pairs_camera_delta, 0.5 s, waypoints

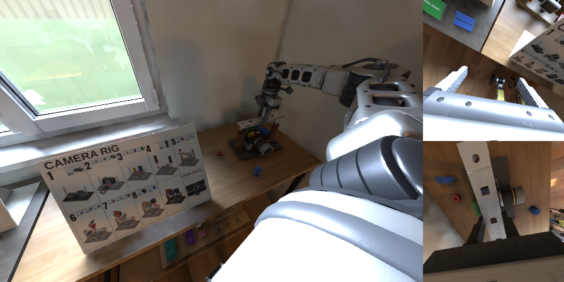R 239 -106 668, -3 76 65, 34 62 -71, 36. L -441 149 135, -9 67 74, 77 -43 48, 110. Base. Head -40 41. Camera 539, 0 -75 -66

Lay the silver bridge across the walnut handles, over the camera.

R: position x=+1 y=+9 z=+8 grip=-6 | L: position x=+0 y=+0 z=+0
